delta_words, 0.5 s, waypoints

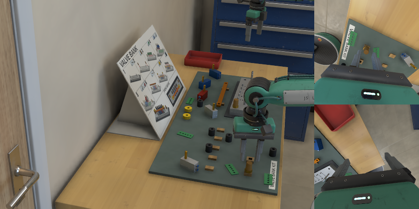R 451 686 2039, 0 100 0, 57 0 82, 110. L 290 763 1163, 0 100 1, -100 0 4, 33. Base. Camera 837, 1 46 89, 100 -2 0

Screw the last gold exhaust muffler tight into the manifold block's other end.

R right 0 tipaway 0 L right 1 down 31 away 1 tipaway 0 B500500500
